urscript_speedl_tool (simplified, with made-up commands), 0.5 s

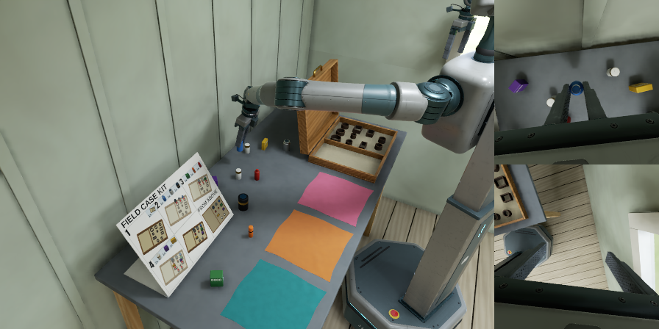R 1028 643 1761, 0 100 0, 81 0 58, 128. L -30 909 1361, -23 97 13, 48 0 88, 28. Base. Camera 1045, 0 61 80, 100 0 0

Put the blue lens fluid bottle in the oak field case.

right: speedl(in_tool([0.000, 0.000, 0.000, 0.00, 0.00, 0.00]), a=5)
right: rq_move(0)
left: speedl(in_tool([-0.028, 0.007, -0.007, -0.01, 0.00, 0.02]), a=5)
left: rq_move(210)
set_base([0.000, 0.000, 0.000])
